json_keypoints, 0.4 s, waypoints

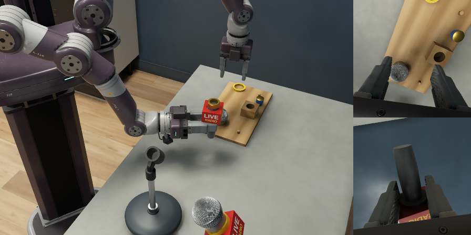R 365 404 134, 46 89 0, -89 46 0, 40. L 224 576 158, 0 -1 -100, 67 74 -1, 60. Base. Camera 1093 -115 921, -66 36 -66, 48 88 0
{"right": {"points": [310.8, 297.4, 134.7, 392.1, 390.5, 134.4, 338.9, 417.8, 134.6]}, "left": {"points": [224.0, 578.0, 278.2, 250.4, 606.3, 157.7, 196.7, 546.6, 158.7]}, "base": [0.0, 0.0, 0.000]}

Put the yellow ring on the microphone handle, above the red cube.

{"right": {"points": [310.4, 297.5, 135.0, 387.4, 392.9, 134.9, 343.0, 415.6, 135.1]}, "left": {"points": [134.3, 682.1, 205.7, 161.7, 712.2, 85.9, 108.0, 652.5, 85.6]}}
